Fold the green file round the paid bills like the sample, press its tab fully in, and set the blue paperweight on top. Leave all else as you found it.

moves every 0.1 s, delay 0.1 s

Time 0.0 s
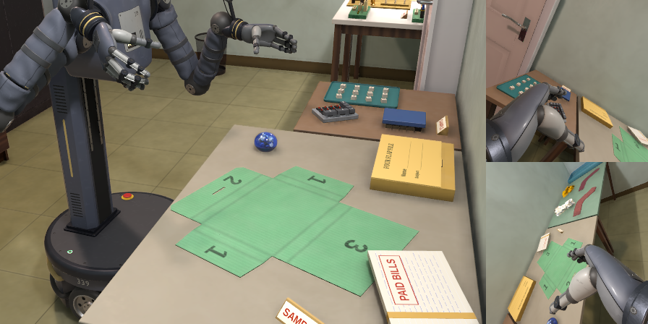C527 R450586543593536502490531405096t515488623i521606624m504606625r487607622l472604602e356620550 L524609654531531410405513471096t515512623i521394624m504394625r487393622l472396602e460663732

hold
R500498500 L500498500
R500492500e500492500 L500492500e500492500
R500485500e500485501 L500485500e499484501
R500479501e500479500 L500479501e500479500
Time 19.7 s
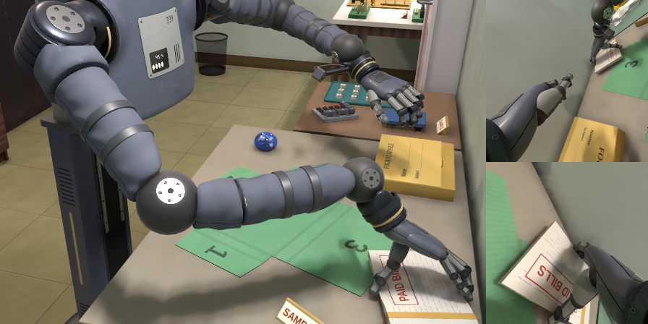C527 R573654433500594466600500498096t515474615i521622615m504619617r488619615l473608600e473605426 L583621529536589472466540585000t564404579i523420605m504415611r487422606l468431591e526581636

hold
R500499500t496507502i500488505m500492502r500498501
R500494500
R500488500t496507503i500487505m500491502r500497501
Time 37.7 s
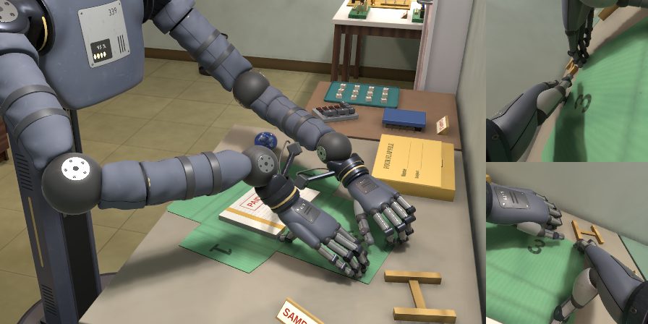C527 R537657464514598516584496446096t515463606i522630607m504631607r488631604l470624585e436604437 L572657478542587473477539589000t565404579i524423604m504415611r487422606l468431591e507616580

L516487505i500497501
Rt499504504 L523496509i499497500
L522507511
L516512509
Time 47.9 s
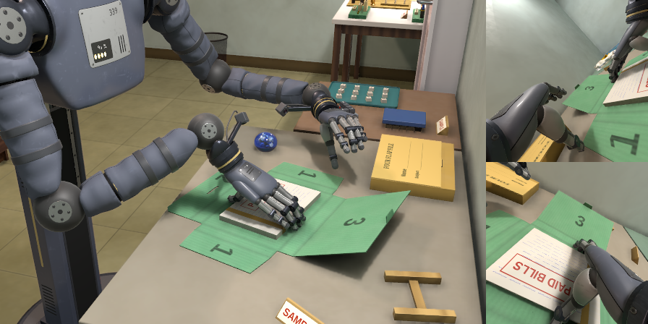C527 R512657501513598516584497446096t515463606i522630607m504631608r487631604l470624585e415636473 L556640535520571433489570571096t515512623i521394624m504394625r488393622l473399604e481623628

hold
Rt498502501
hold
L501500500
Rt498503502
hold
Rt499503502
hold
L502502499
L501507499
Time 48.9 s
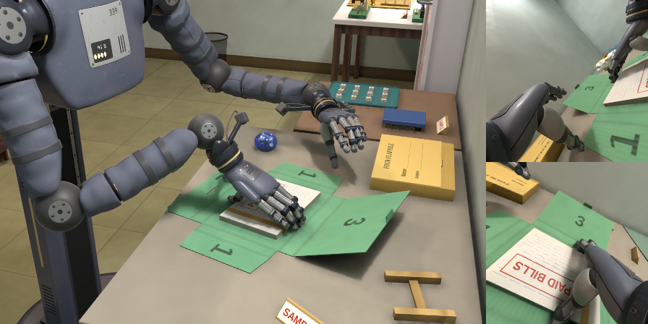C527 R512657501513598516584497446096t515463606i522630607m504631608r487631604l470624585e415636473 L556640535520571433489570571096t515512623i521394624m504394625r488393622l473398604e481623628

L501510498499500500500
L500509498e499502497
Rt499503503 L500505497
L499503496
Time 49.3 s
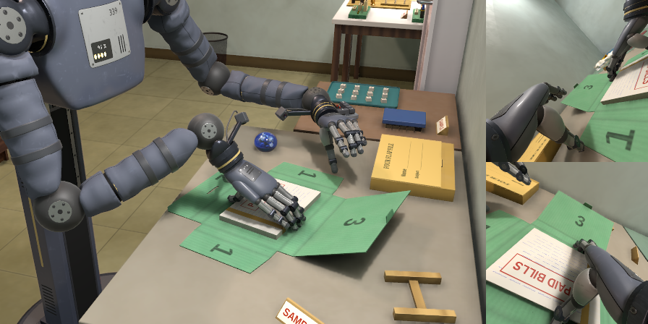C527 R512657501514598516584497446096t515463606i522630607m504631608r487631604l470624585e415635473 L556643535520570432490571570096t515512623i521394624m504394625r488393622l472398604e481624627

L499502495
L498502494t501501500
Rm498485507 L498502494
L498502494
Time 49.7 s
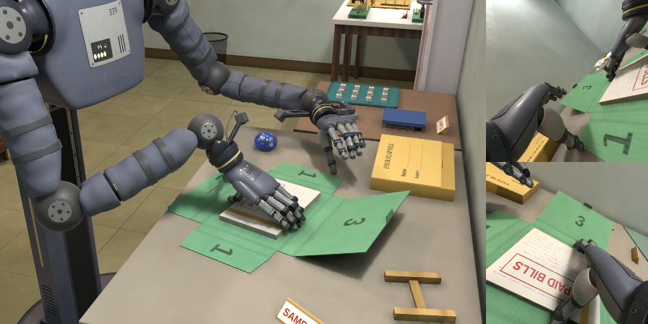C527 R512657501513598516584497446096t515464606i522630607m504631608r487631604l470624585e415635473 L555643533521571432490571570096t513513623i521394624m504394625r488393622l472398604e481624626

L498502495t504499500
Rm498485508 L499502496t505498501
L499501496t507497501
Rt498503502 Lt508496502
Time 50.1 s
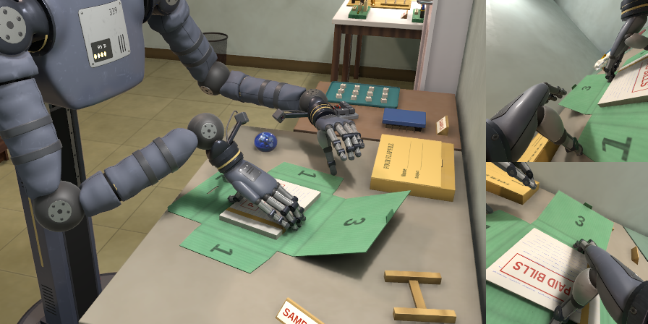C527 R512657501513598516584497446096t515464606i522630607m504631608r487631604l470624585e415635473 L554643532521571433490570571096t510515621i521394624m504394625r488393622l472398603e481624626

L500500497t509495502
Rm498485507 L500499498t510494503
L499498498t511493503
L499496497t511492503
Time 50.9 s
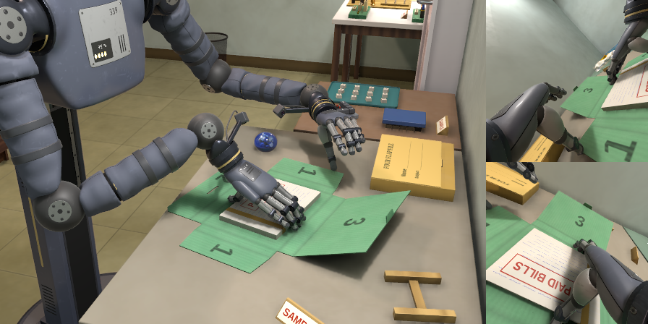C527 R512657501514598516584497446096t514464606i522630607m503631608r487631604l470624585e415635473 L554638532520571433490570571096t512515622i521394624m504394625r488393622l472398603e482622628

L495484486499500506500t514490503
L492485481499500508500t515489503
R499513500 L490487477498499509500t516490503
Rt501503502m500485506 L488493474498499508500t515492502e509496498
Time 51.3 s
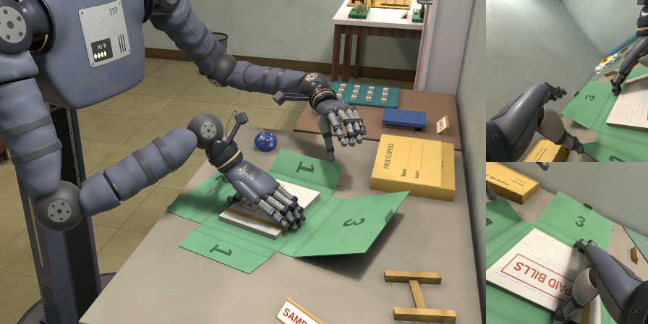C527 R512657501514598516584497446096t514464606i522630607m503631608r487631604l470624585e415635473 L552630526514573433484568571096t515510623i521394624m504394625r488393622l472397603e488618630

L489500476498500507500t513496501
Rm500485506 L495502486t508504498
Rt501504503 Lt503505498
Lt500504498
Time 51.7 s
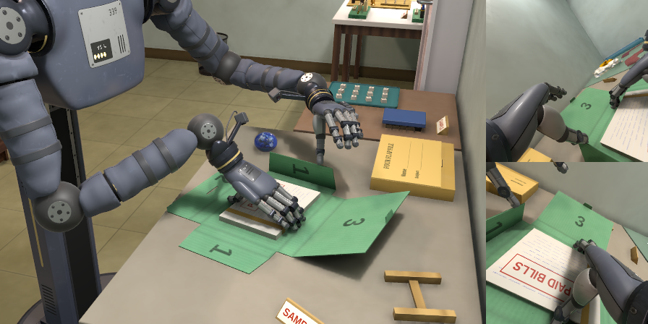C527 R512657501514598516584497446096t515463606i522630607m504630608r487631604l470624585e415635473 L548630520509573433480568571096t528507623i521394624m504394625r488393622l472397603e490617628

Lt492504500
Rm500486507 Lt490504500
hold
Lt495501500
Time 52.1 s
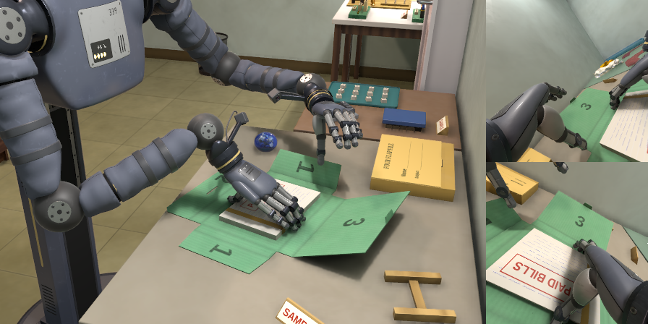C527 R512657501514598516584497446096t515463606i522630607m504630608r487631604l470624585e415635473 L548629520510573432480568570096t518512623i521394624m504394625r488393622l472397603e489618628

L504498502500500501500
L509489509500499503500t498500500
Rt501504504 L515488518500499505500
L521503528500499507500
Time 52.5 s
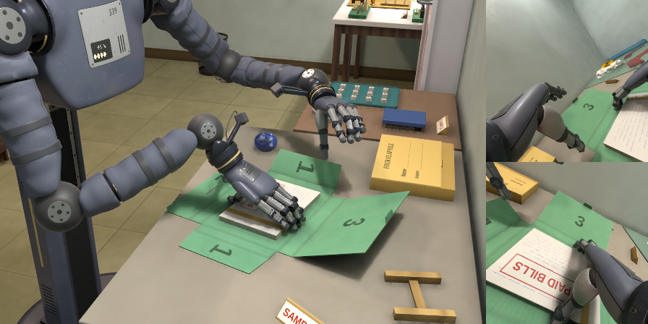C527 R512657501514598516584497446096t515463606i522630607m504630608r487631604l470624585e415635473 L551626524507573432477567570096t515512623i521394624m504394625r488393622l472397603e491615631

L523522530500499509500
L519536521500500509500
Rm500486507 L510539507501500508500
L500531491501500506500
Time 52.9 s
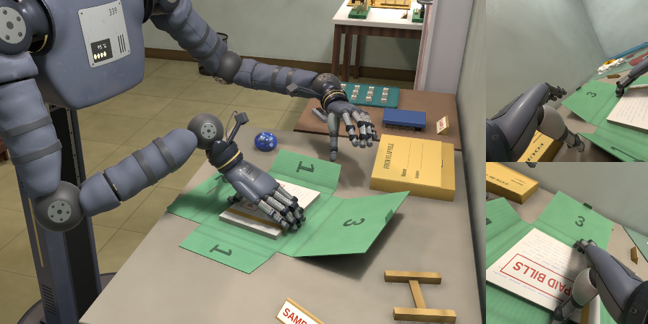C527 R512657501514598516584497446096t515464607i522630607m504630608r487631604l470624585e415635473 L558638533498574432468564570096t515512623i521394624m504394625r488393622l472397603e489618627

L492520480500500504500
Rt501504502 L489511478e499505494
L490502481
Rm500487507 L493494487
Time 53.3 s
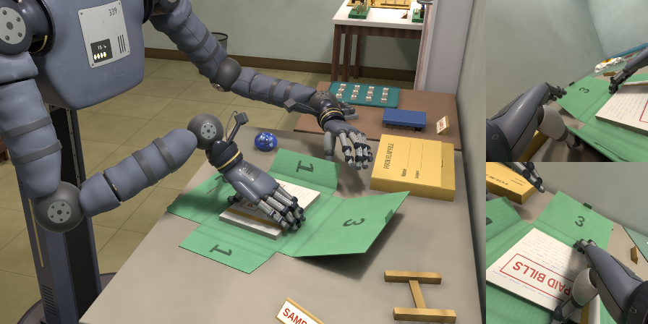C527 R512657501514598516584497446096t515463606i522630607m504630608r487631604l470624585e415636473 L553643524496574432466562570096t515512623i521394624m504394625r488393622l472397603e489621624

L495489489
L494486488501500500500
L493486485502501499500
Rt501505504 L491490482502502498500t503498501
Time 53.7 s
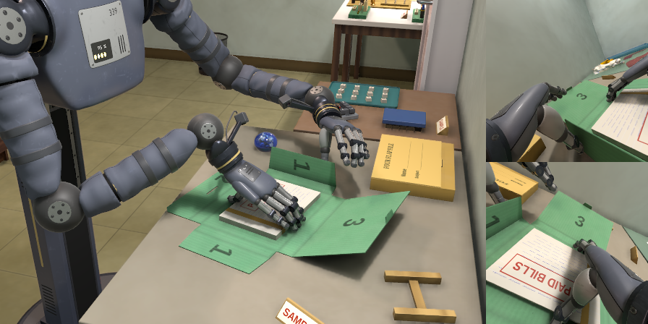C527 R512657501514598516584497446096t515463605i522630607m504630608r487631604l470624585e415636473 L550637519496575434467562571096t513515622i521394624m504394625r488393622l472397603e491618625

L490495481502502499500
L490498482502502499500t504496502
L491499483502502499500t505496502
L491497484502502499500t505496502
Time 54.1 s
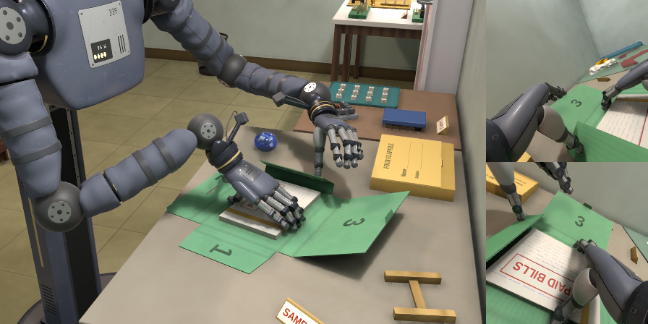C527 R512657501514598516584497446096t515463606i522630607m504630608r487631604l470624585e415636473 L545635512496577436471560575096t514513623i521394624m504394625r488393622l472397603e494617623

L493498486502502499500
L495503489501502498500
L496510491501502498500
Rt500505504 L497514494502501499500
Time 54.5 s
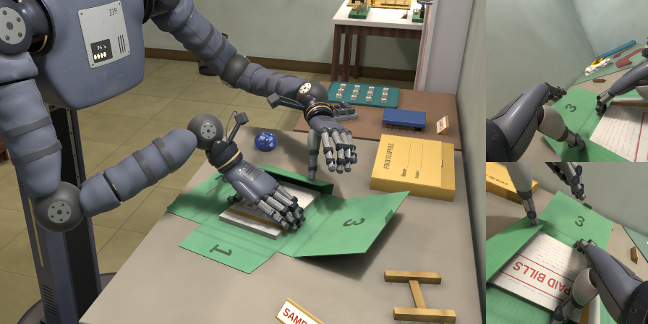C527 R512657501514598516584497446096t515463606i522630607m504630608r487631604l470624585e415636473 L541636507496579439475559577096t517511624i521394624m504394625r488393622l472397603e496618620

Rm500488507 L499515496t500499500
L500516497500500500500t499500500
L501514498t499501500
Lt498502499
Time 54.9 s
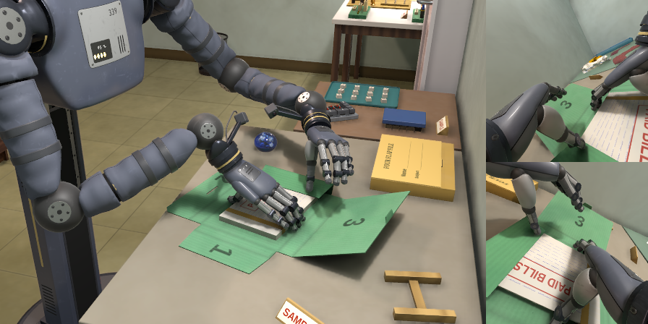C527 R512657501514598516584497446096t515464606i522630607m504630609r487631604l470624585e415636473 L541641506496579439476558578096t518509624i521394624m504394625r488393622l472397603e495619619

L501508500t497503499
Rm500487506 Lt497505498
Lt496506498
Rt500504503 L501507499t496507497
L500506497t496508497
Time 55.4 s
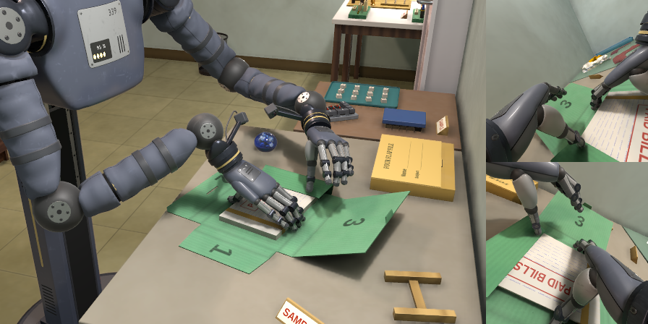C527 R512657501514598516584497446096t515464606i522630607m504630609r487631604l470624585e415636473 L541641506496580440476557578096t517508624i521394624m504394625r488393622l472397603e495619619

L499506496t496508497
L499506495t497508497
Rm500488505 L499506495
Lt499506498
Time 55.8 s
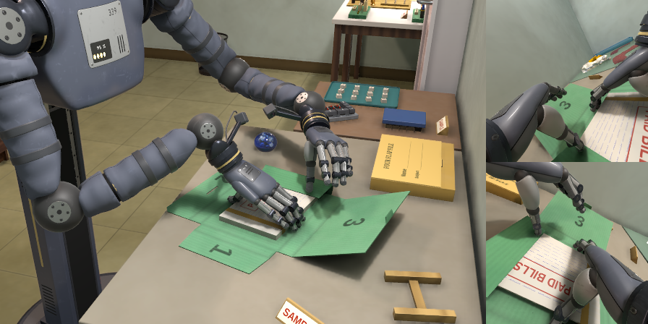C527 R512657501514598516584497446096t515464606i522630607m504630608r487631604l470624585e415636473 L540640504496580440476557578096t513513623i521394624m504394625r488393622l472397603e495619618

hold
Lt501504499
hold
R499506501t500502501i500493506m500489508r500493506l502494507 L501508500t502503499
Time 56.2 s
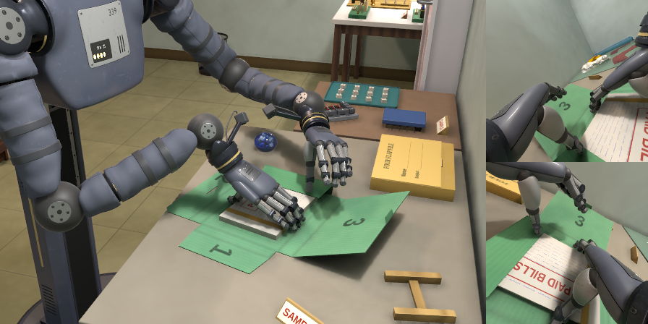C527 R512657501513598516584497446096t515464606i522630607m504630608r487631604l470624585e415636473 L540640504496580440476557578096t513514622i521394624m504394625r488393622l472397603e496619618

R499491501t500501500i500488510m500487510r500488510l502489511 L502509501t502503499
R500476501i500487510m499487510r500489509l502489511 L502511503t502502499
R501465500t500499500i500494504m499494505r500495505l500493506 L502512503
R500463497500498499500t500508506i499497500m500500498r500499501l500502499e515492491 L501513502
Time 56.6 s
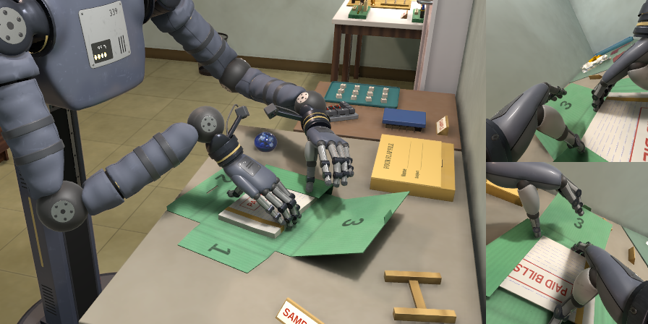C527 R512650501511598517584500446096t515465606i521618617m504620617r487620613l472613596e419634474 L541641505496580441475557578096t517512623i521394624m504394625r488393622l472397603e496619619

R500470491499494497500t500525515i499488504m500495500r500496502l500501499e510488473
R500479482498489495500t500500501i500501500m500499501r500497502l500498501e497491468
R498486474497485492500t500499500i500495505m500491507r500490506l500494504e482496468 Lt496507497
R497490470497482489500t500501501i500495505m500492507r500490506l499494504 Lt495507497
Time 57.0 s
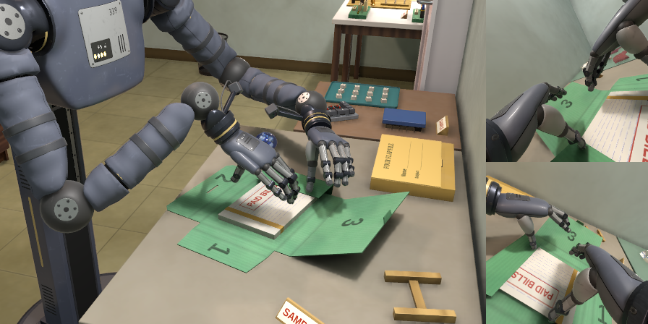C527 R511637496516597516590493457096t515474615i521614618m504617618r487617616l473609599e418631461 L541641505496580441475557579096t519510624i521394624m504394625r488393622l472397603e496619619

R497492469496481488500t500509505i500492505m500491506r500495503l499497502 Lt494507497
R497492468496480488500t500510506i500494503r500496502
R497493468496480489500t500510505m500499500r500498501 Lt494507497
R498493468496480489500t500516504i500488504m500494501
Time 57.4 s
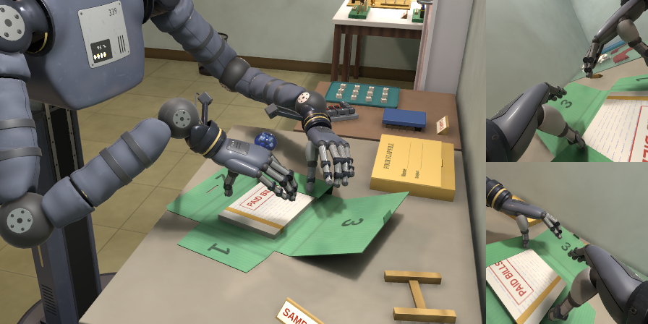C527 R509633482528595516596474486096t515482620i521607624m504607625r487608621l472603603e404625443 L541641505496580441475557579096t517510623i521394624m504394625r488393622l472397603e496619619

R498492468496480488500t500499499i501500500m500499500 Lt494506497
R497493468497481488500t500500501i500501499 Lt494505497
R497494469497481488500t500497500i500506498m500502500 Lt493505497
R497497473497482488500t500501501
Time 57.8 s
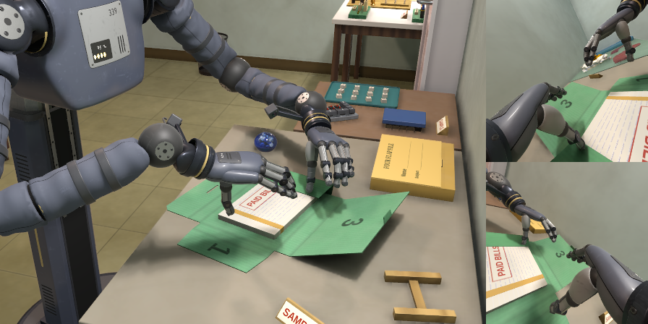C527 R507629468539590520589457517096t515487622i521604625m504606625r487607622l472603603e392610426 L541641505496580441475557579096t517510623i521394624m504394625r488393622l472397603e495619619

R496505480499487489500
R495512486500490490500 Lt493505497
R495516490500491490500e487507506
R494520493501492489500e485529523
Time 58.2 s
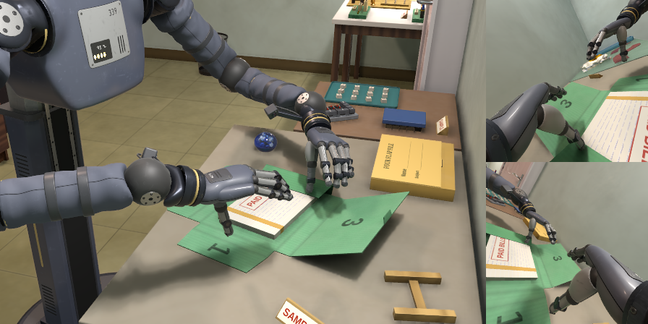C527 R504631460549583526575444535096t515488623i521606624m504606625r487607622l472603603e386604423 L540641505496580441475557579096t516509623i521394624m504394625r488393622l472397603e495619618

R492525496502492488500e485541534 Lt492506497
R492523496502494489500e489534531
R497512498501497493500
hold
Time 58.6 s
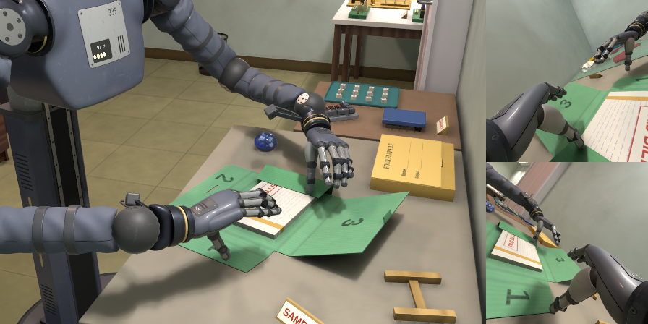C527 R501640458559573534562432539096t515488623i521606624m504606625r487607622l472603603e381617434 L540641505496580441475557578096t516509623i521394624m504394625r488393622l472397603e495619618

R502501500
hold
R501503501
R501508502499501501500
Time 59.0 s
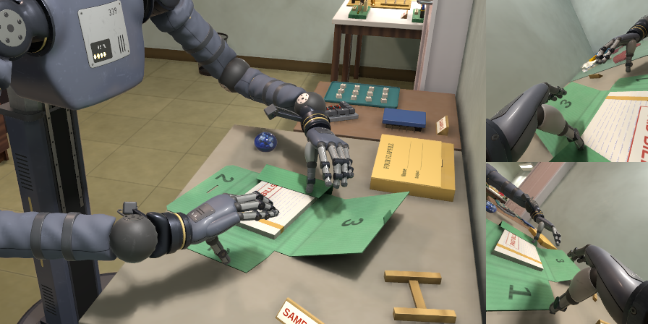C527 R501640458560573534561431540096t515488623i521606624m504606625r487607622l472603603e381618435 L540641505496580441475557578096t516509623i521394624m504394625r488393622l472397603e495619618

R500511503
R501509503500501501500
R503505502 Lt492506497
R504503503
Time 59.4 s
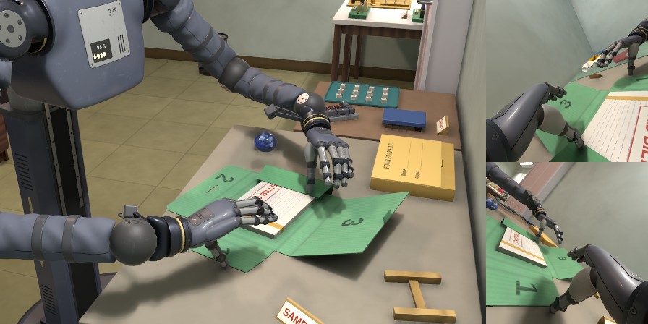C527 R501643459560573532562432539096t515488623i521606624m504606625r487607622l472603603e381619436 L540641505496580441475557578096t516509623i521394624m504394625r488393622l472397603e495619618

R505502505
R505502506
R505501505 Lt492505497
R504501504
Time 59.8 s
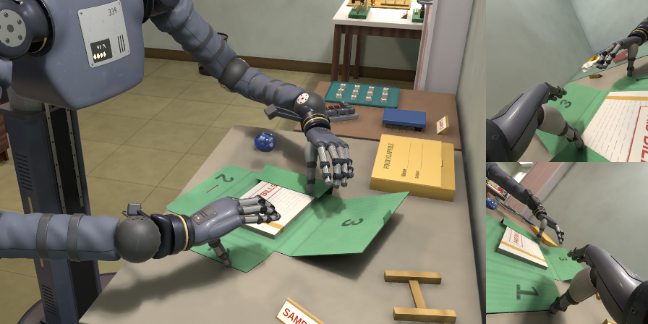C527 R502643461559574532562433540096t514488623i521606624m504606625r487607622l472603603e382619436 L540641505496580441475557578096t516509623i521394624m504394625r488393622l472397603e495619618

R504501503
R503501503t502500500 L501509501
hold
R502500501t503502501 Lt493505498
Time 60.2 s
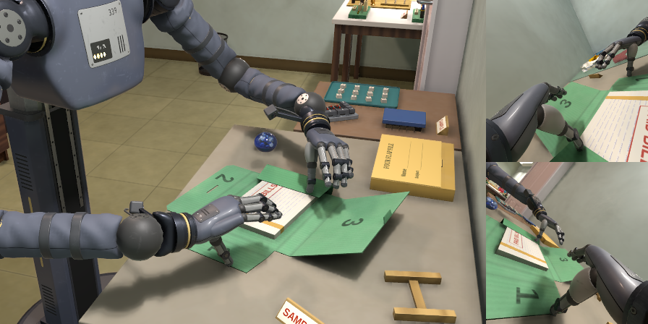C527 R503643462559574532562433540096t513485622i521606624m504606625r487607622l472603603e382619436 L540642505496580441475557578096t514510622i521394624m504394625r488393622l472397603e495619619

R502499501t504503501
R502498501 Lt494505498
R502497500t504504501
R502497500t503505502
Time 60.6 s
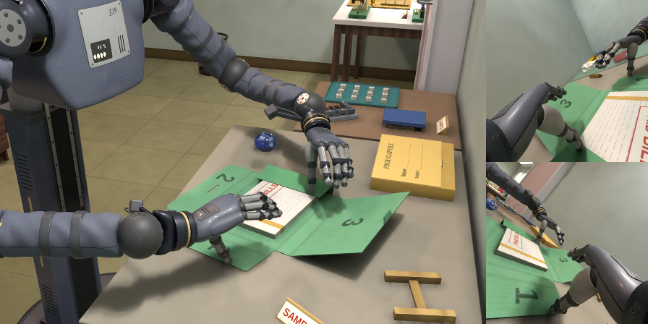C527 R503642462559574532562433540096t515485622i521606624m504606625r487607622l472603603e382619435 L540641505496580441475557578096t513510622i521394624m504394625r488393622l472397603e495619619

R503495501 Lt496504498
R503492503t503506502
R505488504501500501500
R507485507502499503500t503507502 Lt497505498
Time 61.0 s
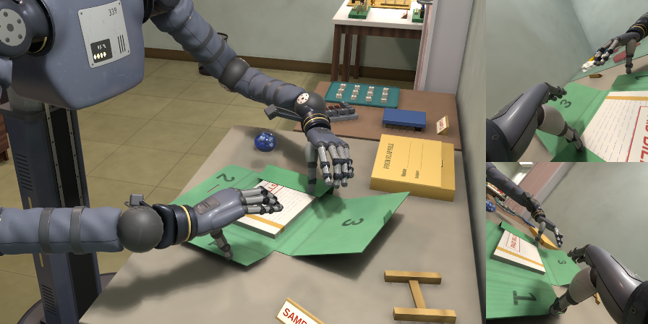C527 R503638463559574532563433540096t515486622i521606624m504606625r487607622l472603603e383617433 L541641505496580441475557579096t513511622i521394624m504394625r488393622l472397603e495619619

R511483510503499504500
R514485515504499504500t503508502 Lt499504499
R516488519504498505500e521491491 Lt501503499
R518492522504498505500t504511503e524493494 Lt504502500
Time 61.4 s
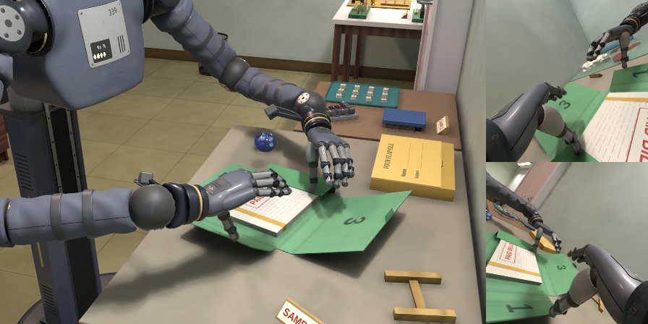C527 R508631468553577537566436539096t514485622i521606624m504606625r487607622l472603603e390611428 L541641505497581441476557579096t508514620i521394624m504394625r488393622l472397603e495619619

R517497520504499504500t504509502 Lt506502500
R510501512t503506501 Lt507502500
Rt501500500 Lt507502500
Lt507503500
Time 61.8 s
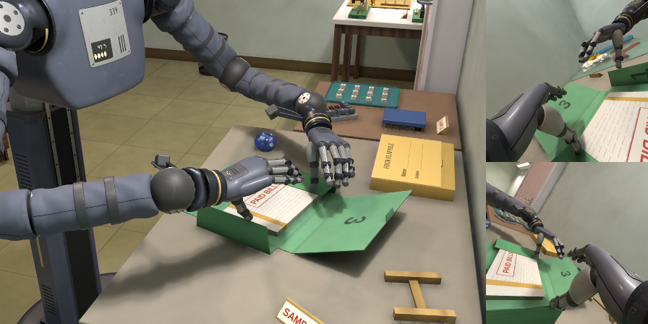C527 R512630474549577540568437537096t518494624i521606624m504606625r487607622l472604603e396610427 L541641506497581441476557579096t510513620i521394624m504394625r488393622l472397603e495619619

Lt507503500
Rt500499499 Lt508503500
Rt499499499 Lt509503500
Lt509503500
